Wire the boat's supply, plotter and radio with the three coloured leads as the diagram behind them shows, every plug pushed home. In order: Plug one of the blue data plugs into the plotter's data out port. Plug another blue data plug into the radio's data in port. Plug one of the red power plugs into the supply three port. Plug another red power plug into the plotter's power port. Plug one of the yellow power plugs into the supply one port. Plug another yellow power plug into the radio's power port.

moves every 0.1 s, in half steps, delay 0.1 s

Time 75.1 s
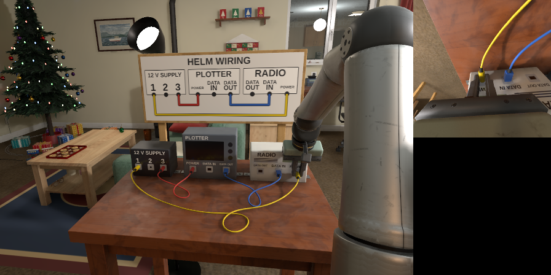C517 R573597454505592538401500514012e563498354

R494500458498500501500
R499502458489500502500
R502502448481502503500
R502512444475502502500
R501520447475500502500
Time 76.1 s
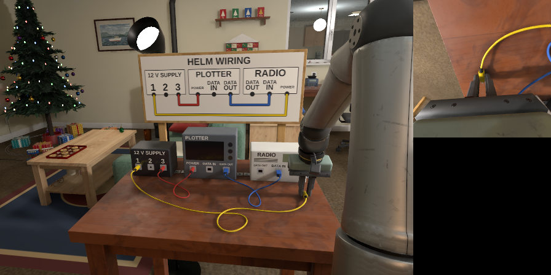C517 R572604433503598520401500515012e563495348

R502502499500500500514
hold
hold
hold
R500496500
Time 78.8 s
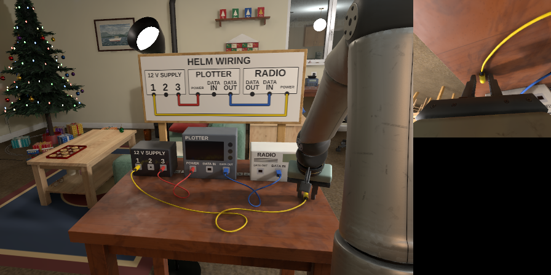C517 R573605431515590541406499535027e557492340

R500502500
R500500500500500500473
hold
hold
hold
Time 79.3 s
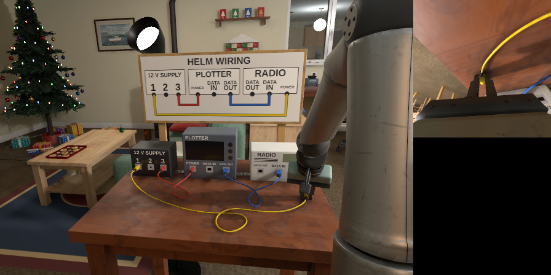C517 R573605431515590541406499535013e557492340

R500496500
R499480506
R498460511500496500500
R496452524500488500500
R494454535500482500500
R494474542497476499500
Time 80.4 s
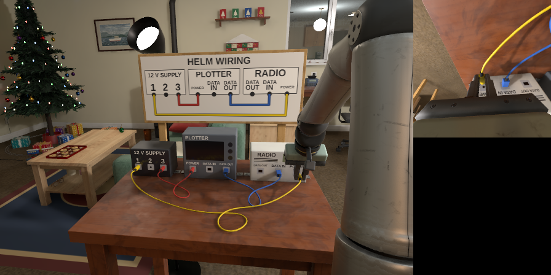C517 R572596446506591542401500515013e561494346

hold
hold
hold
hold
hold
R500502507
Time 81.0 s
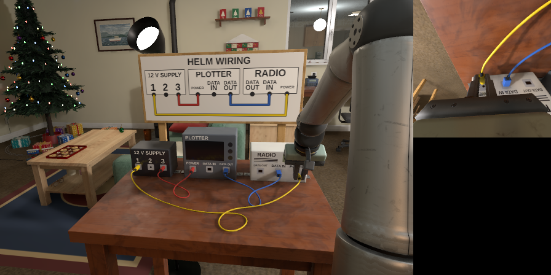C517 R572597448506591542401500514013e562495347

R499502513
R499502513
R501500509
R501500509
R501500509
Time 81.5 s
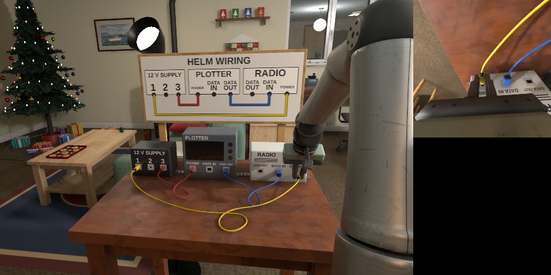C517 R572597450506591542401500514013e563496349

R501500509
R500500512
R500500514
R502500518
R502502521
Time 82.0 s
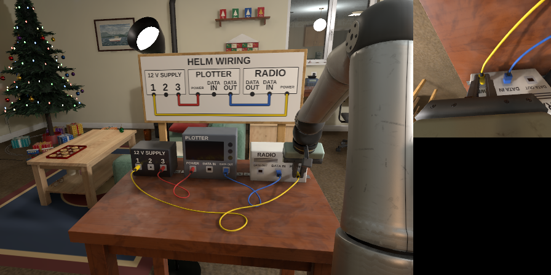C517 R573597452506591541401500514013e563496351

R503502522
R502502521
hold
hold
R500500507
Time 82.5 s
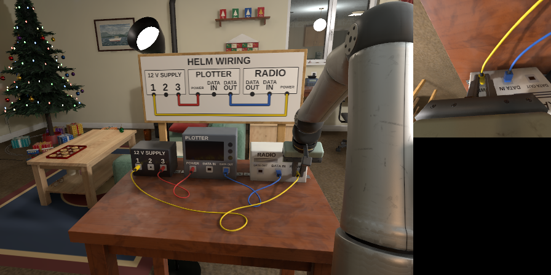C517 R573597453506591540401500514013e564497353

R500500500504500499514
hold
hold
hold
R501496497
R498480487
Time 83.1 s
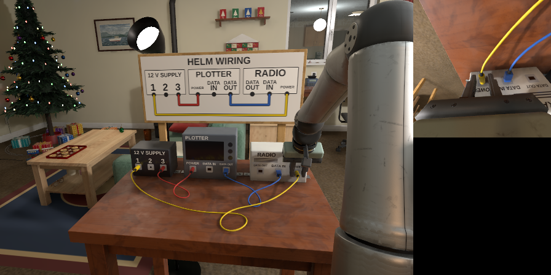C517 R573597453506591542401500514027e563497352

R492460474500500500506
R473442463
R452436455500500500510
R430442452503500501500
R418450456503500501509
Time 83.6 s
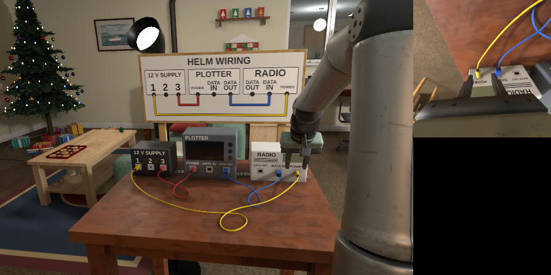C517 R567585445506590543401500514041e558492340

R415454458
R416456459502500499508
R415454458
R413454459503500501509
R415456458503500501500
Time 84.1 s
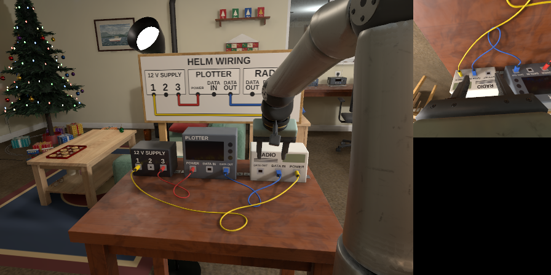C517 R543572433507589545401500514058e549489322

R415456458503500501508
R419456460e482500462
R424458464502500499504e485502469
R437466470
R454478477
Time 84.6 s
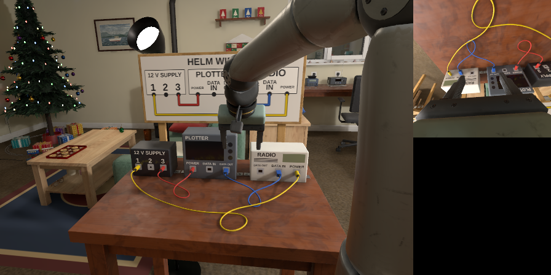C517 R520559422507588548401500515079e545489311

R473486489
R487494494
R494498499501500502500
R497498499
hold
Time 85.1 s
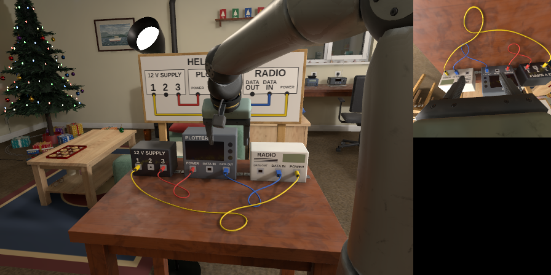C517 R513556419507588548401500515079e545489309

hold
hold
hold
hold
hold
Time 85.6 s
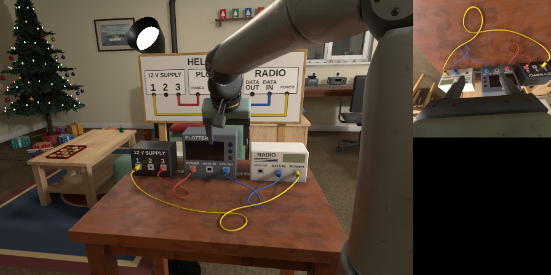C517 R513556419507587548401499515079e545489309

hold
hold
hold
hold
hold
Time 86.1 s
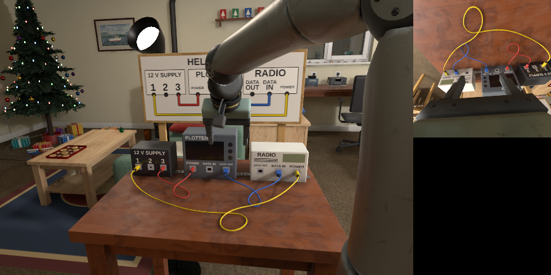C517 R513556419507587548401499515079e545489309

done
